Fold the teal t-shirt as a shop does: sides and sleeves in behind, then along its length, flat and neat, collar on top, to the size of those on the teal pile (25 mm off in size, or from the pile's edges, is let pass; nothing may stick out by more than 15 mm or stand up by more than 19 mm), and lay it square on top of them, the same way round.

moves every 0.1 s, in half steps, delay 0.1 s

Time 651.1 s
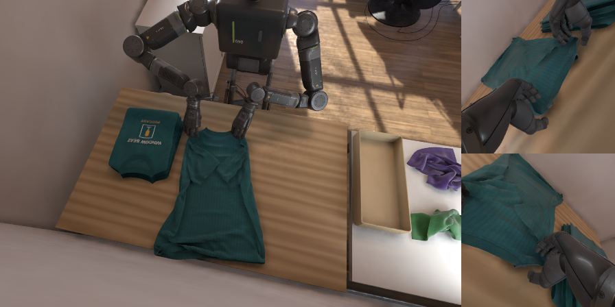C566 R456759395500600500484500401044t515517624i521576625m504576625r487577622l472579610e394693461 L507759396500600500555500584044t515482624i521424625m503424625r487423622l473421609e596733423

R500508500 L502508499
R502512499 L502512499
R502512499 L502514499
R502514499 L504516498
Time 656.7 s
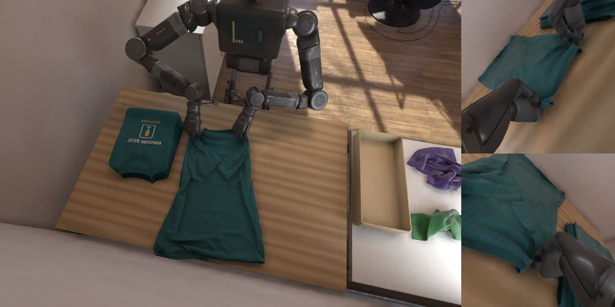C566 R455764394500600500484500401000t515537625i522551626m502547624r487546621l472549610e395696460 L507764394500600500555500584000t516459625i522448626m504450625r487453622l472451609e597734424

R504490503 L503492501498500501500
R505484504497502499500e498490496 L505484502497500504500
R506478506496502500500e497490499 L507480505497500504500
R506476508495502503500 L508476507496500502500
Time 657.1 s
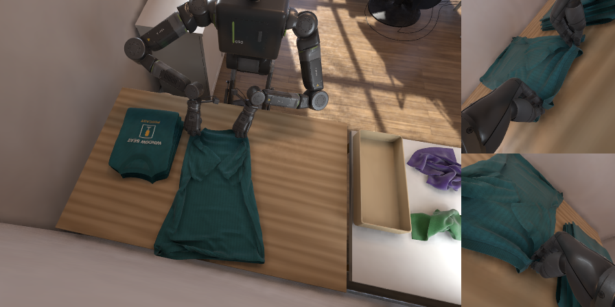C566 R456762394500600498483498402000t515538625i522551626m502547624r487546621l472549610e394695460 L507762394499600499555502584000t516459625i522448626m504450625r487453622l472451609e598734424

R506476508494502501500 L507474505495500503500
R506478508496502500500 L507476505495500503500
R506478508496502502500 L507478505
R506480506496502502500 L506482503496500502500
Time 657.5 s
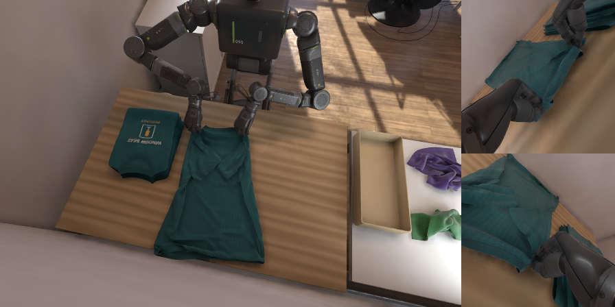C566 R457757395499600495481495402000t515538625i522551626m502547624r487546621l472549610e394694460 L508757395497600495555505583000t516459625i522448626m504450625r487453622l472451609e599733424

R505484504 L504486503
L504492503
R501496502
hold
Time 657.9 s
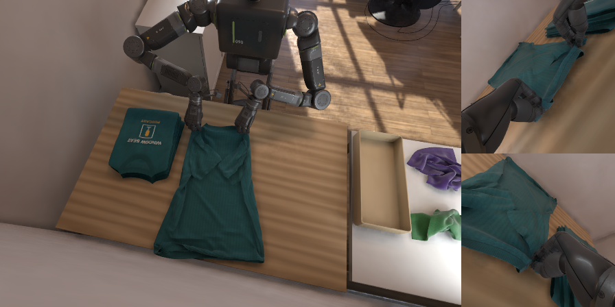C566 R458755396499600493481493402000t515538625i522551626m502547624r487546621l472549610e394694460 L509755395497600494555507583000t516459625i522448626m504450625r487453622l472451609e600733424

hold
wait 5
B497503500
B488511500
B477522499
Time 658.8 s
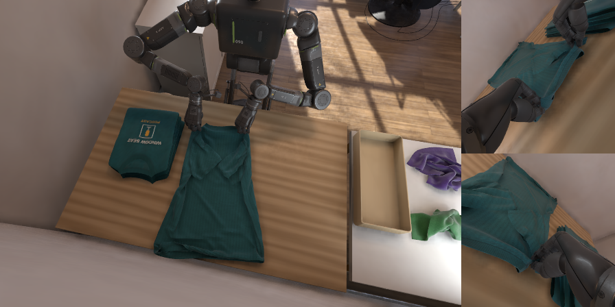C566 R458755396499600494481494402000t515538625i522551626m502547624r487546621l472549610e394694461 L510755396497600494555506583000t516459625i522448626m504450625r487453622l472451609e600733424

B467531499
B461537499
B458539499
B459539499
